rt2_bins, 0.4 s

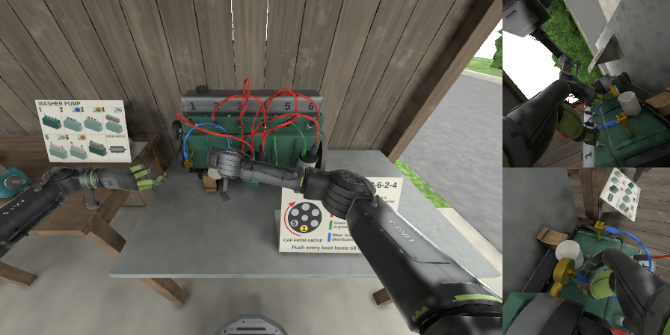R 631 103 243, 76 -30 -58, 31 95 -8, 9, tips 15 34 124, 24 58 126, 6 57 125, -10 42 59, -22 40 54. L 527 329 289, 81 -56 -18, 57 82 -1, 68, tips 15 -5 124, 24 -88 125, 7 -88 125, -10 -40 66, -22 -39 59. Base. Head 0 41. Camera 108 4 677, 75 0 -66, 0 -100 0

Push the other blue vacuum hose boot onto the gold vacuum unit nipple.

0 124 129 129 115 81 155 255 128 129 128 128 128 128 128 127 128 128 129 127 128 129 126 128 128 128 128 128 128 74 128 128 128 128 128 128 128 128 128 128 128 128 128 128 128 128 128 128 128 128
